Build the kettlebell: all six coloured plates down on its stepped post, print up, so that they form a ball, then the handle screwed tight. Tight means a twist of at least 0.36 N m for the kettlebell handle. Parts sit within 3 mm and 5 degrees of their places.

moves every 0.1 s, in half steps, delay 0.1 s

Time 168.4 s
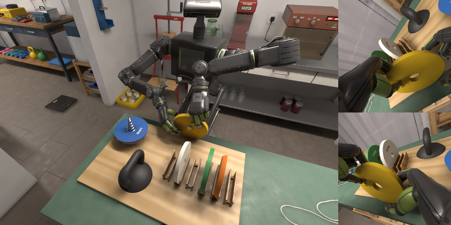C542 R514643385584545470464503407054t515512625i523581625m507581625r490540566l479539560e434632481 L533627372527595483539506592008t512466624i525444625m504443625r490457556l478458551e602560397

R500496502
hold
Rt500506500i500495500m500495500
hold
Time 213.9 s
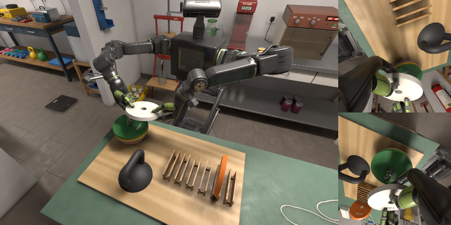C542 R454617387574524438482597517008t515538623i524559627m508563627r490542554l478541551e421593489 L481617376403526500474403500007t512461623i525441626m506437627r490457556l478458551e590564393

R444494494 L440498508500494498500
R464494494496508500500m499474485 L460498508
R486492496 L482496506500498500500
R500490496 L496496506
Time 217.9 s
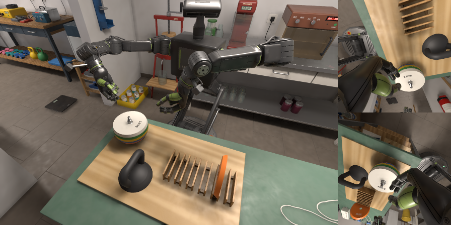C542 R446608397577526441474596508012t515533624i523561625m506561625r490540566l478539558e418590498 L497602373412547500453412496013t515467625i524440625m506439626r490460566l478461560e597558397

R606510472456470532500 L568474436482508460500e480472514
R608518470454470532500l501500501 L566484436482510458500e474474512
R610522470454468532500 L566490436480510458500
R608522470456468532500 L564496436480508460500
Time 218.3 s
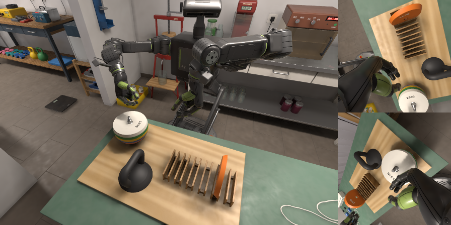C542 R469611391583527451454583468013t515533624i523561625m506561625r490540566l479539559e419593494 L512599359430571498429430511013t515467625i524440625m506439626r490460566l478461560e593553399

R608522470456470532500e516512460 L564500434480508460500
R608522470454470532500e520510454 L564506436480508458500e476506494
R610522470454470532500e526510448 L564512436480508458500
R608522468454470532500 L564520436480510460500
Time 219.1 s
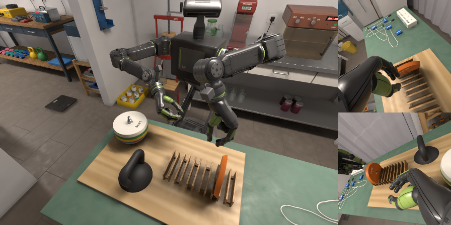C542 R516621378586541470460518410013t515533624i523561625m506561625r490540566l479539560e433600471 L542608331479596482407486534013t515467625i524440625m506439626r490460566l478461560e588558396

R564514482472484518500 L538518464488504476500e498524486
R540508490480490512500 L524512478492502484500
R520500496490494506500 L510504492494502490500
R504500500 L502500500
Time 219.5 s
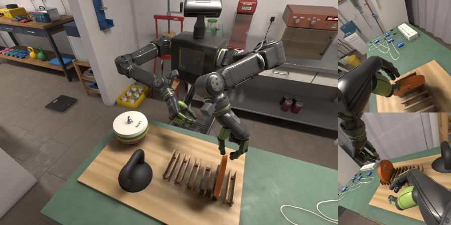C542 R526624375584545471468500405013t515533624i523561625m506561625r490540566l479539560e438604465 L548611325491597476407500537013t515467625i524440625m506439626r490460566l478461560e588561394

hold
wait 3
L498496504
hold
hold
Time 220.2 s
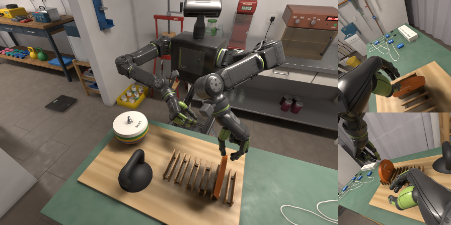C542 R526624375584545471468500405013t515533624i523561625m506561625r490540566l479539560e438604465 L548611325491597476407501537013t515467625i524440625m506439626r490460566l478461560e588561394

hold
L498512500t500503500i500496501m500496500
L496530494
L494544490i500497500
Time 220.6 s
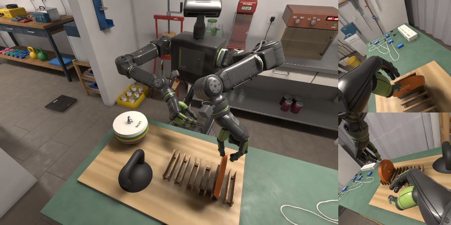C542 R526624375584545471468500405013t515533624i523561625m506561625r490540566l479539560e438604465 L548615324491597476407501537018t515469625i524437626m506437626r490460566l478461560e587563393

L494546490e494538482
L494540492
L496530494500500502500
R500496504 L498514500
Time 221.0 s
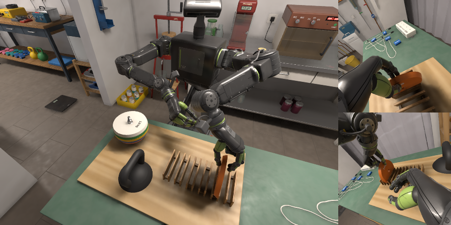C542 R526624375584545471468500405013t515533624i523561625m506561625r490540566l479539560e438604465 L547624321491597476407501537020t515470625i524436625m506436626r490460566l478461560e586569390

hold
hold
hold
Rt500494500i500506500m500507500 Lt500493500i500505500m500506500
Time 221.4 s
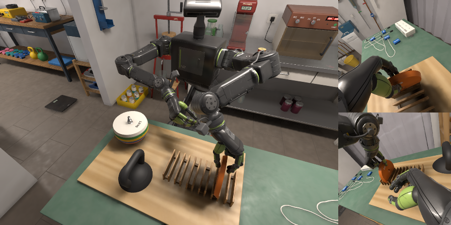C542 R526624375584545471468500405013t515533624i523561625m506561625r490540566l479539560e438604465 L547624321491597476407500537020t515470625i524436625m506436626r490460566l478461560e586569390

Rt500482500i500518500m500518500
Rt500481500i500519500m500519500 Lt500498500i500505500m500506500
Li500506500m500504499
Rt500494500 L500498502t501490497i499503499m500504498
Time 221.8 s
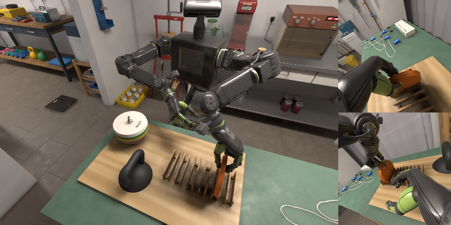C542 R526624375584545471468500405051t515514624i523580625m506580625r490540566l479539560e438604465 L547624321491597476407500537012t514468625i524442626m506441626r490460566l478461560e586569390

Lt503475491i498508496m499509495r500499498l501499498
Lt505462483i497514494m499515492r500500497
Lt505461480i497517492m499517490l501500497
L502496504m498518490r500500497l501500497
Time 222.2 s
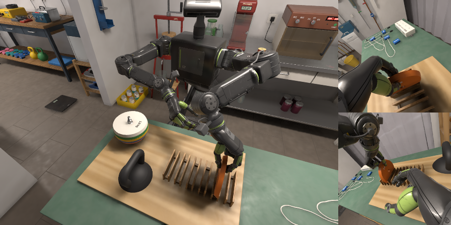C542 R526624375584545471468500405054t515512624i523581625m506581625r490540566l479539560e438604465 L547625322491597476407500537008t515465625i525442625m509442625r490460563l479460557e586569390

L506492514r500500497
L510488526500500498500r500500497l500500498
L514484538502500498500r500499497l500500498
L518486546
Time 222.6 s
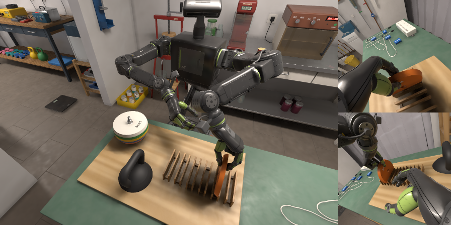C542 R526624375584545471468500405054t515512624i523581625m506581625r490540566l479539560e438604465 L548624325491597476407501537008t516465625i526442625m510442625r490460560l479460554e590567391

L520490550t504463481r500499497l500499498
L520494548504500498500
L520498546
L518502546504500498500r500499499l500499499
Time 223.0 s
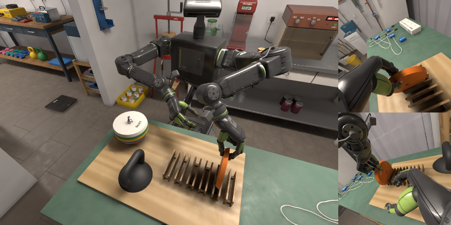C542 R526624375584545471468500405054t515512624i523581625m506581625r490540566l479539560e438604465 L552623335492597477407501537008t516465625i526442625m510442625r490459557l478460552e597566393

L518506546504500498500
L518508546504500498500
L520512550506500498500i495516494m495518490r500499499l500499499
L522512556506500498500
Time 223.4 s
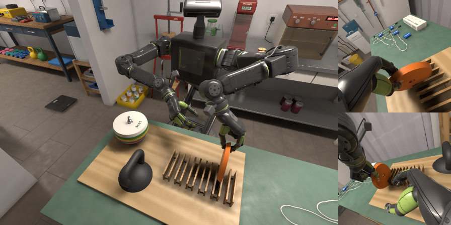C542 R526624375584545471468500405054t515512624i523581625m506581625r490540566l479539560e438604465 L556626344493598480407501537008t516465625i525442625m507442626r490458556l478458551e604566394

L526508564506500498500
L528498570508500498500e534496514
L530492574508502496500e534494516
L530490572508506496500e534500514
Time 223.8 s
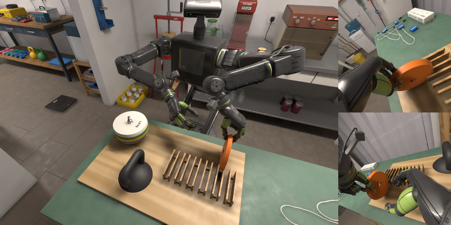C542 R526624375584545471468500405054t515512624i523581625m506581625r490540566l479539560e438604465 L562628358494599484407501538008t516465625i525442625m500443625r490457556l478458551e611566397

R500498504 L530492556512522494500t504462480i496518492m505516491e544506516
R502502502 L528494534516540490500e548514516
R506506498 L520496510516552490500t501462480m502515492e546516516
R510508496 L514496496514558488500e542516516
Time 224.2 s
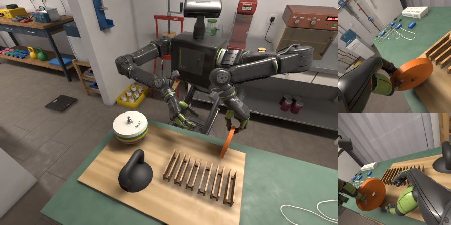C542 R527625375584545471468500405054t515512624i523581625m506581625r490540566l479539560e439605465 L568628366497600495421501561008t518465625i526443625m510442625r490457556l478458551e621568400

R514510496 L512496490512560486500e538516516
R516514494 L512496488512558486500e538518516
R520516490 L510496488510558486500e538532512
R524518490 L510498488508560484500e538542510
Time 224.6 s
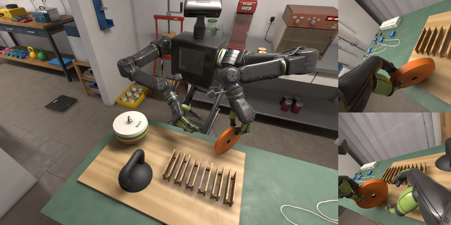C542 R531628373584545471468500405054t515512624i523581625m506581625r490540566l479539560e442608462 L571628364507600503455500589008t517465625i526443625m510442625r490457556l478458551e630573403

R526518490 L512500488506560484500t501462480i495515493e538544512
R526516490 L512498488504560484500e538542516
R526516488 L510498488502558482500
R526514490 L508498488500554482500
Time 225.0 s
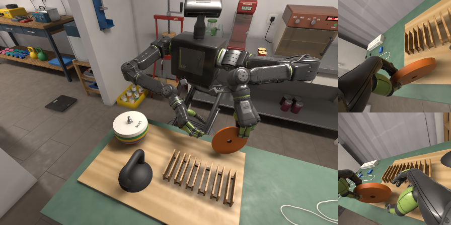C542 R537632370584545471468500405054t515512624i523581625m506581625r490540566l479539560e448612459 L574629360520598500498500600008t516466625i525443624m510442625r490457556l478458551e637582406

R522510492 L508496490500548486500e528534516
R518508494 L508496492500542488500
R514506496 L506496492500532488500
R512502498 L504496494498526490500
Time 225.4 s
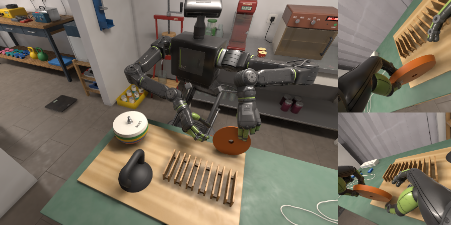C542 R541635368584545471468500405054t515512624i523581625m506581625r490540566l479539560e452614457 L576629357528596492529500596008t516466625i525443624m510442625r490457556l478458551e642587409

R512500496 L506496494498518494500
R514500496 L510496496
L508496498502502498500
R502498502
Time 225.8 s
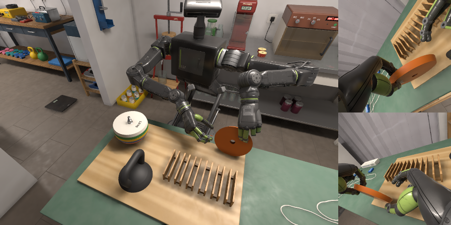C542 R544635367584545471468500405054t515512624i523581625m506581625r490540566l479539560e454615455 L577629356529595488537501593008t516466625i525443624m510442625r490457556l478458551e643590411

hold
hold
R512508506496502502500 Lt503461480i496514495m495518491
R524516508492504504500
R534520502492506504500
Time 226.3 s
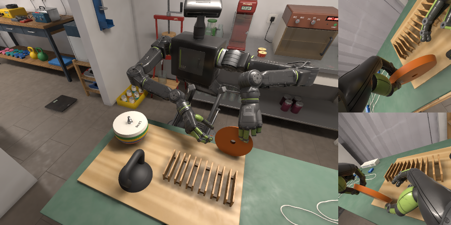C542 R545637367584546470467498406054t515512624i523581625m506581625r490540566l479539560e456619455 L577629356529595488538500593008t515465625i524442625m508442625r490457556l478458551e644590411

R538520492494504502500 Li498516494m498517491
R538522484
R536520482
R530514486 Li496514494m495518490
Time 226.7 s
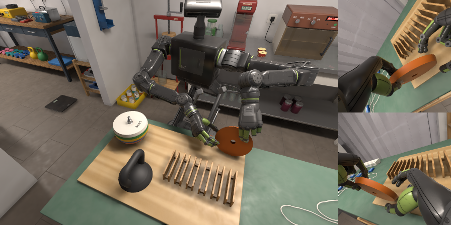C542 R553642364582546467465494406054t515512624i523581625m506581625r490540566l479539560e465625453 L577629356529595488538500593008t516466625i525443625m510442625r490457556l478458551e644590411

R522510490
R510504496
Li497515494m505514494
hold
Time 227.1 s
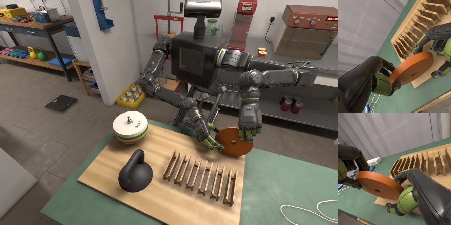C542 R557644362582546466465494406054t515512624i523581625m506581625r490540566l479539560e469626452 L577629356529595488538500593008t516466625i524442625m500444624r490457556l478458551e643589411

hold
Rt500507500i500495500m500495500 Lt501461480m501516492
R500498502
Rt500506500i500495500m500495500
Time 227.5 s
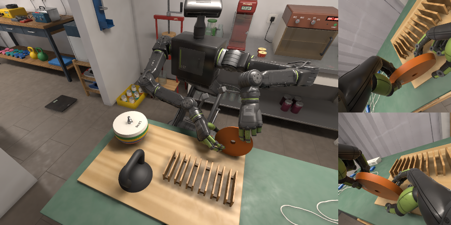C542 R557644362582546466465494406048t515516624i523578625m506579625r490540566l479539560e469626452 L577629356529595488538500593008t517465625i524442625m506442625r490457556l478458551e643589411

Rt500504500i500495500m500495500
Rt500504500i500495500m500495500
Rt500504500i500495500m500495500
Rt500504500i500495500m500495500
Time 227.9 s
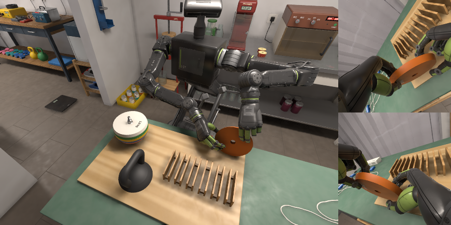C542 R557644362582546466465494406036t515521624i523572625m506572625r490540566l479539560e469626452 L577629356529595488538500593008t517465625i524442625m506442625r490457556l478458551e643589411

Rt500504500i500495500m500495500 Lt500461480
Rt500504500i500495500m500495500
Rt500504500i500495500m500495500
Rt500505500i500495500m500495500
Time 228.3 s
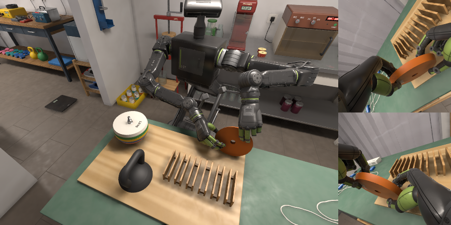C542 R557644362582546466465494406025t515526624i523566625m506566625r490540566l479539560e469626452 L577629356529595488538500593008t516465625i524442625m506442625r490457556l478458551e643589411

Rt500505500i500495500m500495500
Rt500505500i500495500m500495500
Rt500505500i500495500m500495500
Rt499500500i500494500m500495500 Lt499461480
